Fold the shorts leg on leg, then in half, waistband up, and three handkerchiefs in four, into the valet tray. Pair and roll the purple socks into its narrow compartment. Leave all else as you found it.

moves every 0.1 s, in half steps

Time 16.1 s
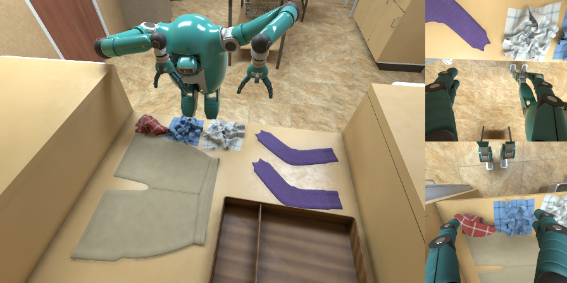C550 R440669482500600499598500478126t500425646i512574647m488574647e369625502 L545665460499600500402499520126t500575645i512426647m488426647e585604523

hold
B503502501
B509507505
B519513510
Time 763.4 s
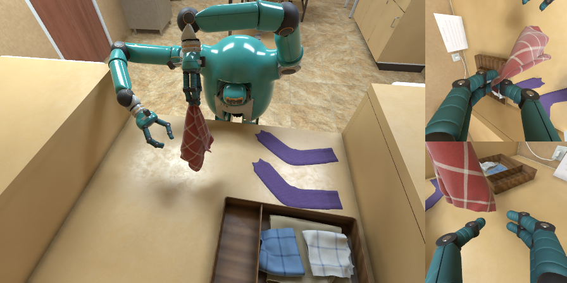C550 R447672396565553446436500423036t500473646i512526647m488526647e388629499 L484617390502582443525555580000t500502643i512495645m488494645e556576437

R498496495502496501500 L505498503500508496500
R498496495502496501500e501496489 L505500503501510494500
R500496496501494503500 L506500501501512494500e509502491
R499494493499494502500 L505500503501512494500
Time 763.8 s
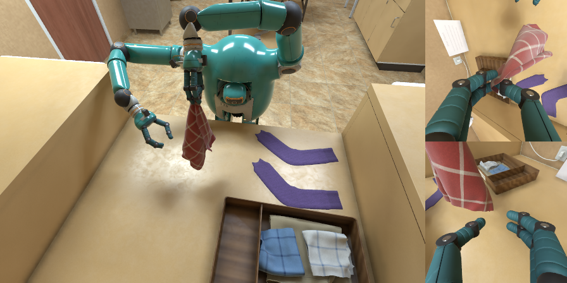C550 R446671395566554449439499421036t500473646i512526647m488526647e389628497 L485617391501582443534553578000t500502643i512495645m488494645e558575436

R501500494502494501500 L508504502502512492500
R500490491500494500500 L507494504500514491500
R501494494502494501500 L509498505500516491500
R499496493501494503500 L509502505500516491500
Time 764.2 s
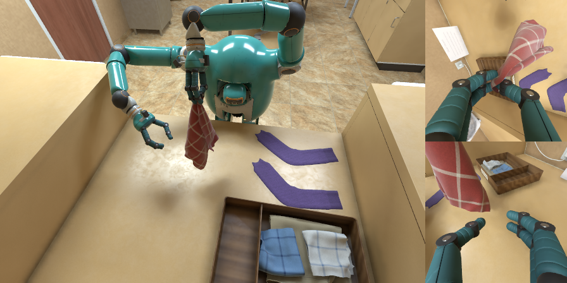C550 R446670393568555452442500418036t500473646i512526647m488526647e389630494 L487617392501582443543551574000t500502642i512495645m488494645e560575435

R499494493499494502500 L509500505500516491500
R501494494500492500500 L507500504501516489500
R501494494502492501500 L509500505501518489500
R501494494501492503500 L509500505501518489500
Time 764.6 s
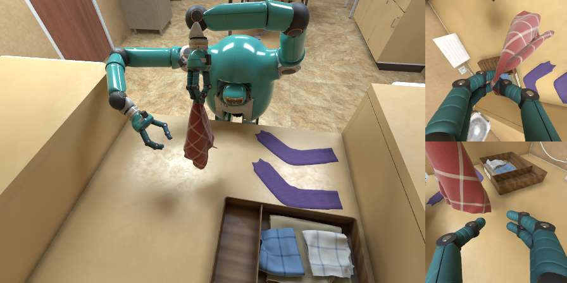C550 R446669392570556456447500415036t500473646i512526647m488526647e389631491 L489617393500583444558546567000t500501642i512495645m488494645e563575434

R503494495501492503500 L509500505501518489500
R504494496501492503500 L509500505501518489500
R504494497501492503500 L509500505501520489500i500515493
R504494497502492501500 L509500505501520489500
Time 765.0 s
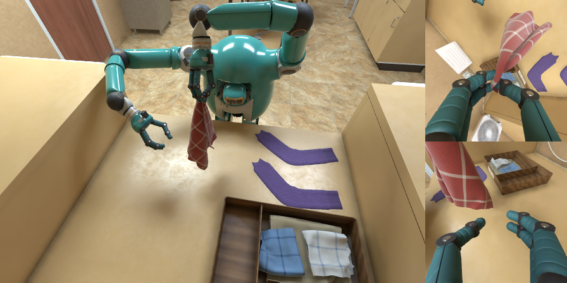C550 R447668391572558461453499412036t500473646i512526647m488526647e389632487 L491617394498583444570541558000t500501642i512495645m488495645e566575433

R504496497502492501500 L509500505501518489500
R508496497501490503500 L509500505500518491500e514510482
R511496496501490503500 L509500505500518491500t500484490e514512480
R513496496501490503500 L509500505501518489500
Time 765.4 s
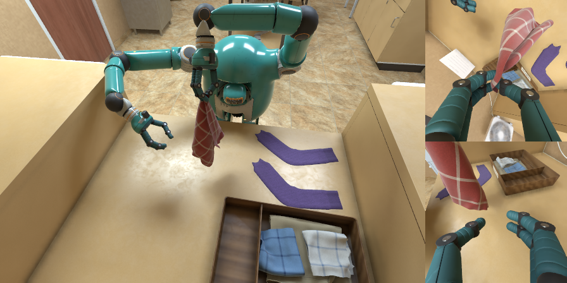C550 R449667391573559467459500409036t500473646i512526647m488526647e390632484 L493617395497583445580535548000t500502643i512495645m488495645e569576430

R515496497499490502500 L509500505501518489500
R517494497500492500500 L508500506500518491500
R517496497502492501500 L508500506500518491500i500515492
R519496498501492503500 L507500504500516491500
